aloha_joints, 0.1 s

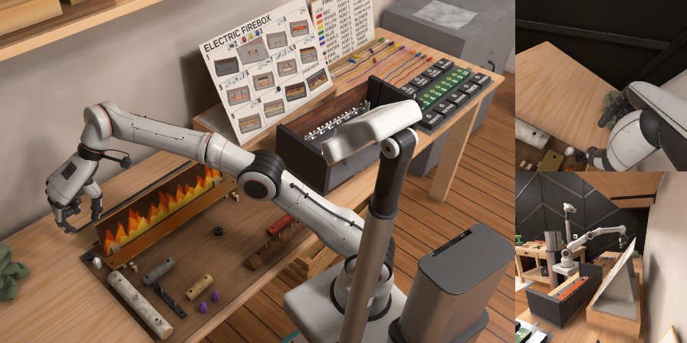R joints -41 48 36 5 91 -87, 547 584 203, 0 0 -100, -15 99 0, 25, tips 22 34 176, 21 99 178, 9 62 105, -14 57 94, -30 55 84. Torso joints 410. Base. Camera -438 666 1199, 61 -40 -68, -54 -84 0
[-0.711, 0.843, 0.631, 0.084, 1.584, -1.520, 0.18, 0.022, 0.034, 0.176, 0.021, 0.099, 0.178, 0.009, 0.062, 0.105, -0.014, 0.057, 0.094, -0.030, 0.055, 0.084, 0.410, 0.000, 0.000, 0.000]

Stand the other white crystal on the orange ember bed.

[-0.711, 0.836, 0.659, 0.097, 1.560, -1.522, 0.18, 0.022, 0.034, 0.177, 0.021, 0.100, 0.178, 0.009, 0.062, 0.105, -0.014, 0.057, 0.094, -0.030, 0.056, 0.084, 0.410, 0.000, 0.000, 0.000]
